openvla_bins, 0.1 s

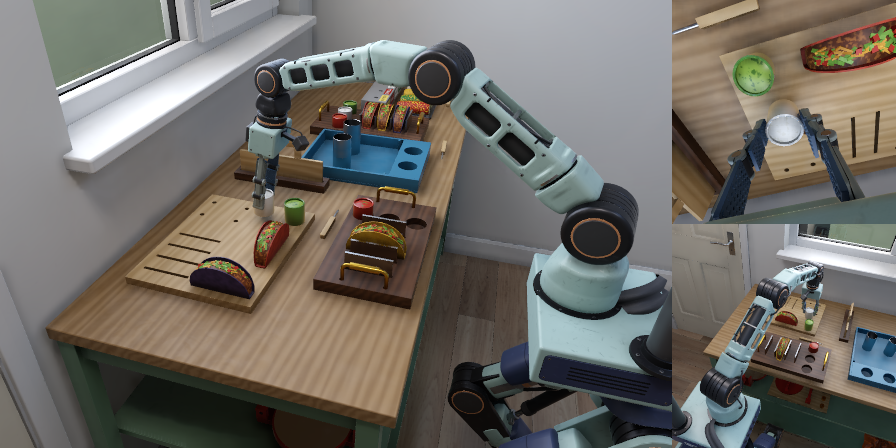R -165 -69 1245, -16 81 57, -31 51 -80, 47. Base. Camera 707, 2 -84 -54

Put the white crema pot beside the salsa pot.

137 118 121 128 128 128 80 128 128 128
